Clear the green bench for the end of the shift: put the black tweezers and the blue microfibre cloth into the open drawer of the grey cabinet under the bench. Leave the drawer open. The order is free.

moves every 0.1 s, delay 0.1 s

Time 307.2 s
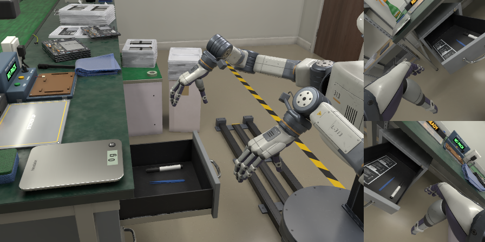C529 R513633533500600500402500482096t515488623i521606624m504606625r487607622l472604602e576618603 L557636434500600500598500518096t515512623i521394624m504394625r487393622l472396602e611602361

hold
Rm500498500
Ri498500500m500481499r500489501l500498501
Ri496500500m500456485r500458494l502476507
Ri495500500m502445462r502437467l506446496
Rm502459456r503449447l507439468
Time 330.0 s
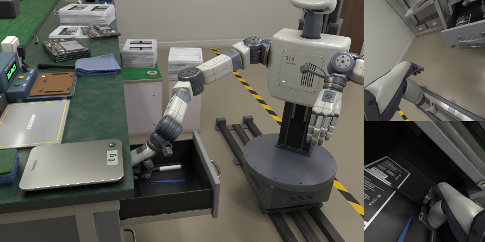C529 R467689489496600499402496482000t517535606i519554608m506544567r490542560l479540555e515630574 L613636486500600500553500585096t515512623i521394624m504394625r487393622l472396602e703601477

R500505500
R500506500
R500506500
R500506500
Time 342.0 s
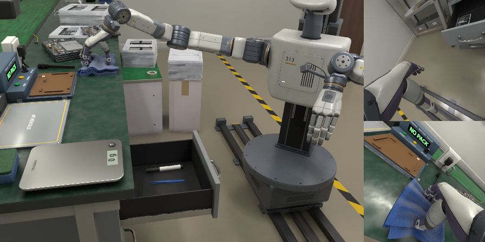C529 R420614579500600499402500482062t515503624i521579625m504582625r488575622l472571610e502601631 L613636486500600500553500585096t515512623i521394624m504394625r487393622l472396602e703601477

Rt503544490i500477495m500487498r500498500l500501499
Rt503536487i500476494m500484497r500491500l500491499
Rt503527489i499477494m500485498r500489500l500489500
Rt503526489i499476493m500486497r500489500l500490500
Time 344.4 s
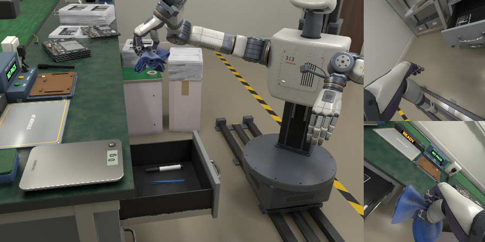C529 R476596543500600500402500482017t517528624i522559627m504560626r488558621l473552610e503590617 L613636486500600500553500585096t515512623i521394624m504394625r487393622l472396602e703601477

R516518453501500500500
R515518452
R516518451i498470487m501484493
R516518452
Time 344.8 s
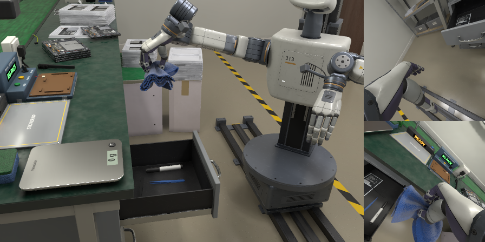C529 R483604522500600501402500482017t517528624i521560627m504560627r488558621l472550609e505589600 L613636486500600500553500585096t515512623i521394624m504394625r487393622l472396602e703601477

R516518453
R515518453t504545479i498470487l500499500
R515520453
R514523454m500484493
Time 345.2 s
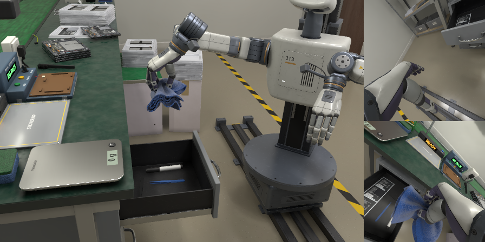C529 R490612501500600501402501482017t517527625i521558627m505559627r488558621l472550609e511590582 L613636486500600500553500585096t515512623i521394624m504394625r487393622l472396602e703601477

R511525457
R509526461t504546478i497470486
R507525467m500484492
R506523472
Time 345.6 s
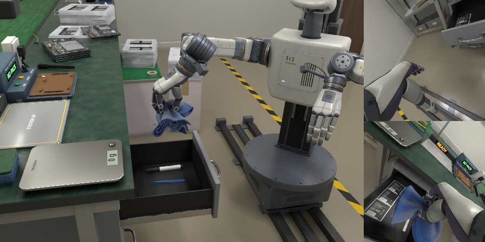C529 R494623483501600501402501482017t517527625i522558627m504559627r488558621l472550609e519593567 L613636486500600500553500585096t515512623i521394624m504394625r487393622l472396602e703601477

R504519477r500497499
R503516482t504547478i496470486m502484492
R502511487
Rr501497499
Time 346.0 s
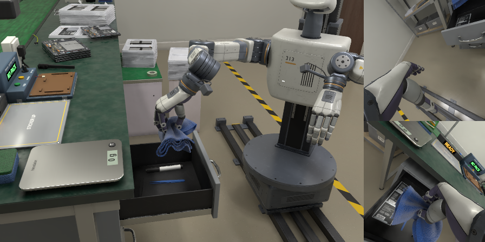C529 R496631473500600501402501482016t517527625i522558627m502558627r487558621l472550609e525596559 L613636486500600500553500585096t515512623i521394624m504394625r487393622l472396602e703601477

hold
Ri496469486
Rm502483492
hold
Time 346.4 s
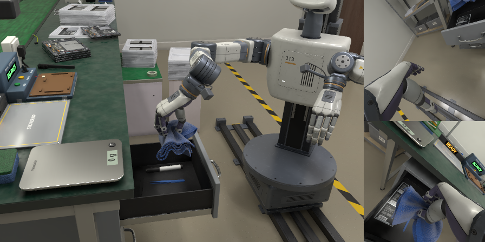C529 R496632472500600501402500482016t517527625i522558628m502558627r488557621l472550609e525597559 L613636486500600500553500585096t515512623i521394624m504394625r487393622l472396602e703601477

Rr500497499
R500501500t504548477
R500512500r500497499
R500526500
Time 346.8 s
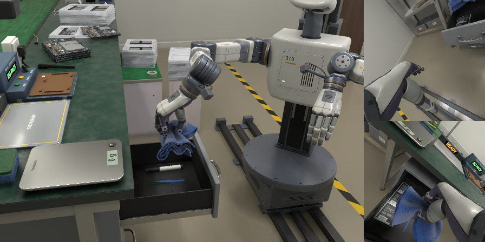C529 R496634472500600501402500482016t517526625i522557627m501557627r488557621l472550609e525598559 L613636486500600500553500585096t515512623i521394624m504394625r487393622l472396602e703601477

R500539500
R500547500t504549477i496469486
R500550499
R500548499499501500500
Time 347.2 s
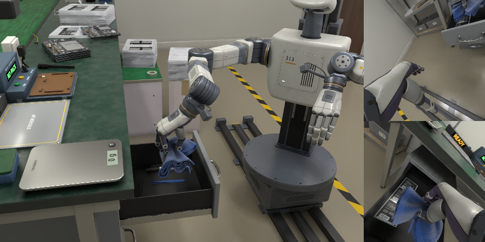C529 R496653472500600501402500482016t516525626i522556627m501557627r488556621l472550609e523607560 L613636486500600500553500585096t515512623i521394624m504394625r487393622l472396602e703601477

R500544500m504484492
R500541501
R500536500
R500530499r500497499
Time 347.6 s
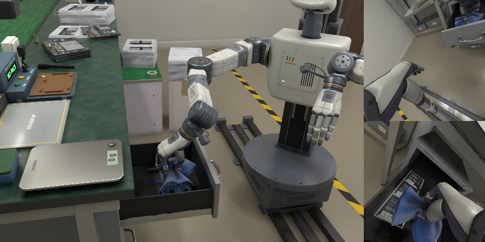C529 R496671472500600500401500483016t517525626i522556627m506557627r488556621l472550609e523616560 L613636486500600500553500585096t515512623i521394624m504394625r487393622l472396602e703601477

R500525500
R500519500
R501511500
R501504500r501497499
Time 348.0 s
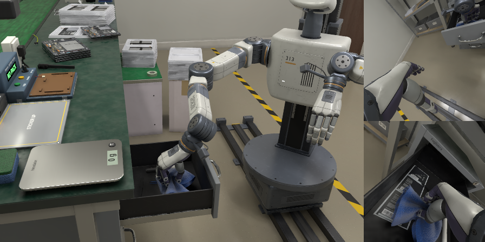C529 R496680472500600500401500483016t517525626i522556627m506557627r487556621l472550609e524620559 L613636486500600500553500585096t515512623i521394624m504394625r487393622l472396602e703601477

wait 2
Rt503549478r500497499
Rt502540485i497480492m498491495r500503500l498506502
Rt499511497i499506500m498512499r499515502l496521504
Rt498484499i499525500m498529499r500528501l499534501
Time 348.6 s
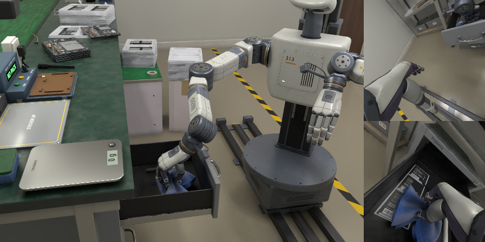C529 R496680472500600500401500483017t517526626i522557628m505558627r488558621l471553610e524620559 L613636486500600500553500585096t515512623i521394624m504394625r487393622l472396602e703601477

Rt498476498i499530497m499524498r500524501l502531498
Rt498475498i498526496m500520498r501515499l503519496
Rt499487499i499515497r500510499l503509497
Rt500498500i500503500m500504500r500506499l501506498
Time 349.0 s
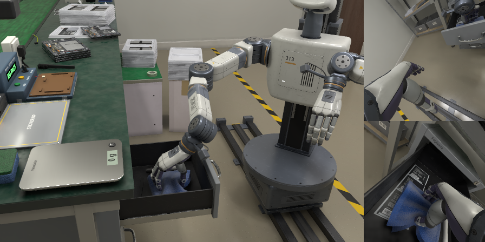C529 R496680472500600500401500483065t515506624i521587626m504585626r488584622l471585610e524620559 L613636486500600500553500585096t515512623i521394624m504394625r487393622l472396602e703601477

hold
Rt500503500
hold
Rt500501500i500499500
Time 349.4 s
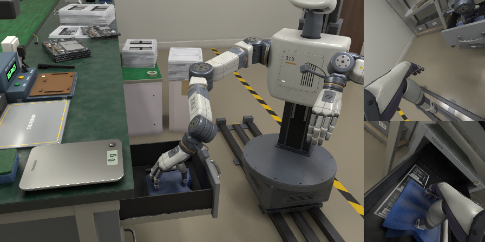C529 R496680472500600500401500483071t515504624i521590626m504589626r488590622l472590609e524620559 L613636486500600500553500585096t515512623i521394624m504394625r487393622l472396602e703601477

R500499500
R500488500
R500473500500499500500
R500460500
R500453500
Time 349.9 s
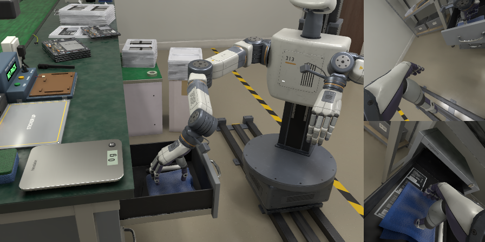C529 R496670472500600500402500482070t515504624i521589626m504589626r488590622l472590609e523615560 L613636486500600500553500585096t515512623i521394624m504394625r487393622l472396602e703601477

R500451501
R500450502
R503452507e496479506
R506454513e492482512
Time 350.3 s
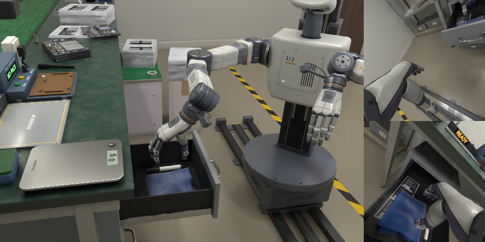C529 R497648474500600500402500482070t515504624i521589626m504589626r488590622l472590609e522604562 L613636486500600500553500585096t515512623i521394624m504394625r487393622l472396602e703601477

R508459519
R509467522
R509475522
R508479521
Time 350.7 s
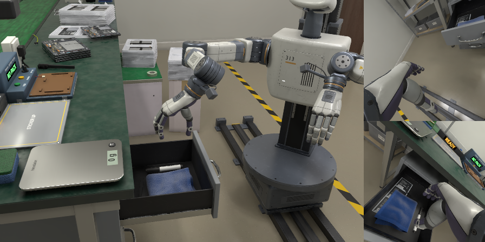C529 R501633483500600500402500482070t515504624i521589626m504589626r488590622l472590609e516598569 L613636486500600500553500585096t515512623i521394624m504394625r487393622l472396602e703601477

R507483517
R506487514
R504493508
R501497503
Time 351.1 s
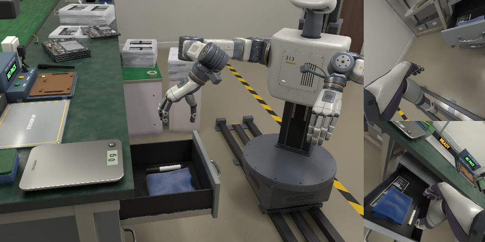C529 R503627489500600500402500482070t515504624i521589626m504589626r488590622l472590609e514595574 L613636486500600500553500585096t515512623i521394624m504394625r487393622l472396602e703601477

R500500500500500500500
hold
hold
hold
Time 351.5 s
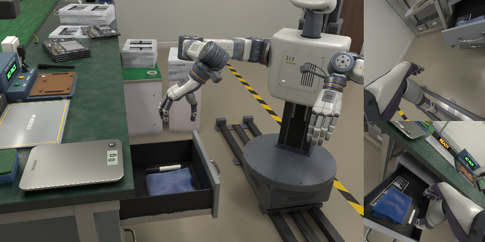C529 R503627489500600500402500482070t515504624i521589626m504589626r488590622l472590609e514595574 L613636486500600500553500585096t515512623i521394624m504394625r487393622l472396602e703601477

hold
hold
hold
hold
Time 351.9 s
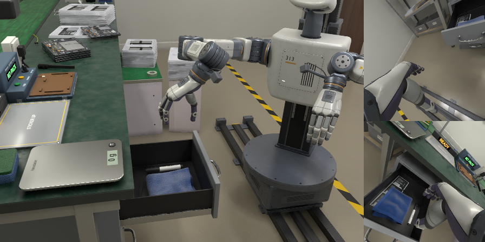C529 R503627489500600500402500482070t515504624i521589626m504589626r488590622l472590609e514595574 L613636486500600500553500585096t515512623i521394624m504394625r487393622l472396602e703601477

done
